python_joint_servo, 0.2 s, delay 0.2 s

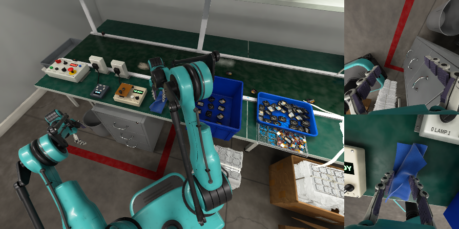R joints 8 40 128 0 90 39, 613 -257 788, -1 0 -100, -73 -69 0, 45. L joints 11 76 130 7 93 -112, 707 280 596, -3 -14 -99, 98 -18 0, 116. Torso joints 30. Camera 38 -34 1524, 48 -26 -84, -48 -88 0
right.servo_j([0.136, 0.702, 2.232, 0.001, 1.572, 0.680])
right.gripper.move(0.045)
left.servo_j([0.199, 1.329, 2.265, 0.131, 1.621, -1.949])
left.gripper.move(0.116)
torso.move(0.030)

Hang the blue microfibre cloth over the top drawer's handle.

right.servo_j([0.126, 0.658, 2.206, 0.000, 1.573, 0.644])
right.gripper.move(0.048)
